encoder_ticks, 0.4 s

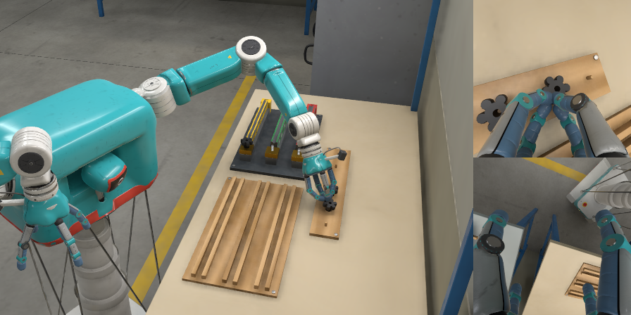R joints 115 81 -76 109 123 -104 -34, 374 -294 1145, 0 -1 -100, 0 100 -1, 126, tips 0 -73 123, 72 0 123, 0 72 123, -72 0 123. L joints 93 88 -108 98 -82 30 -7, 554 437 905, 55 -18 -82, 67 -50 55, 3, tips 0 6 123, 7 0 122, 0 -10 123, -11 0 120. Torso joints 386. Base. Camera 1140 -657 1871, -53 63 -56, 77 64 0
3352,2972,1185,3285,3444,861,1663,126,0,-73,123,72,0,123,0,72,123,-72,0,123,3102,3047,815,3166,1120,2386,1966,3,0,6,123,7,0,122,0,-10,123,-11,0,120,386,0,0,2048

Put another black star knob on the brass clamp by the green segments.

3352,2972,1185,3285,3444,860,1664,126,0,-73,123,72,0,123,0,72,123,-72,0,123,3122,3046,807,3175,1087,2412,2048,52,0,33,123,36,0,123,0,-35,123,-35,0,123,386,0,0,2048
